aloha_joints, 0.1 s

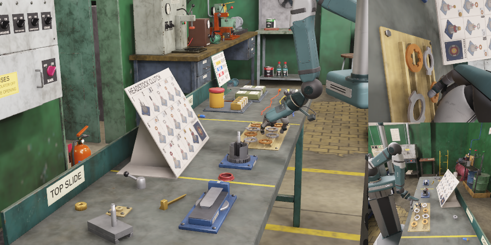R joints -49 53 137 -59 -48, 343 308 30, 55 -4 -83, 7 100 0, 38, tips 15 10 124, 15 83 125, 6 44 75. Torso joints 778. Base. Camera -1414 890 543, 96 -13 -25, -14 -99 -2
[-0.863, 0.932, 2.394, -1.026, -0.837, 0.40, 0.015, 0.010, 0.124, 0.015, 0.083, 0.125, 0.006, 0.044, 0.075, 0.778, 0.000, 0.000, 0.000]

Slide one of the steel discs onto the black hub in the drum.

[-0.864, 0.984, 2.376, -1.077, -0.849, 0.40, 0.015, 0.010, 0.124, 0.015, 0.083, 0.125, 0.006, 0.044, 0.075, 0.778, 0.000, 0.000, 0.000]
